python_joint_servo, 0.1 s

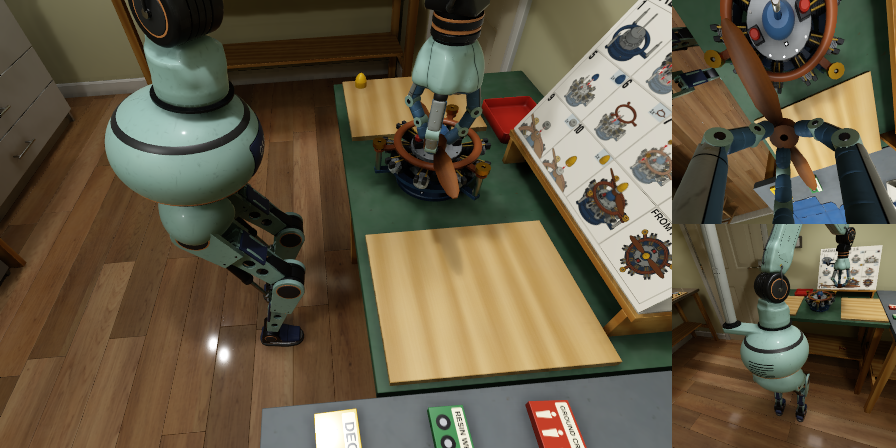R joints 36 20 102 6 51 16, 379 -281 991, 0 -1 -100, 57 -82 1, 27, tips 0 -21 145, 19 11 146, -19 10 145. Torso joints 269. Base. Camera 204 -758 1342, 2 67 -74, 100 -8 -4
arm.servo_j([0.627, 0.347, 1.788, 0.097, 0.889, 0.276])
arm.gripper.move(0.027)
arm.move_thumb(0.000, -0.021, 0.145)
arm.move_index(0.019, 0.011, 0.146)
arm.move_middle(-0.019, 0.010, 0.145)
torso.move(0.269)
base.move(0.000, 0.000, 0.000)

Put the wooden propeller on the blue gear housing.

arm.servo_j([0.516, 0.311, 1.817, 0.086, 0.891, 0.391])
arm.gripper.move(0.012)
arm.move_thumb(0.000, -0.004, 0.136)
arm.move_index(-0.006, -0.003, 0.131)
arm.move_middle(0.006, -0.002, 0.130)
